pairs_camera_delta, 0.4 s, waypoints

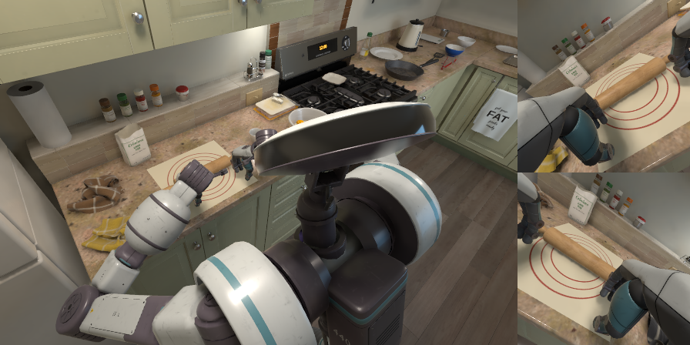R -68 0 1162, -4 71 70, -64 -56 53, 43, tips 22 26 153, 30 89 155, 6 90 155. L -256 95 1047, -5 70 71, 63 57 -52, 44, tips 22 -26 153, 30 -90 155, 6 -90 154. Base. Camera 1796, 4 -71 -71

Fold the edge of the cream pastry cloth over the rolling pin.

R: position x=-4 y=+10 z=+9 grip=+1 thumb thumb_x=+0 thumb_y=+0 thumb_z=+0 index index_x=+0 index_y=+0 index_z=+0 middle middle_x=+0 middle_y=+0 middle_z=+0 | L: position x=-1 y=+9 z=+10 grip=+1 thumb thumb_x=+0 thumb_y=+0 thumb_z=+0 index index_x=+0 index_y=+0 index_z=-1 middle middle_x=+0 middle_y=+0 middle_z=+0 | base forward=+0 left=+0 turn_left=+0.0
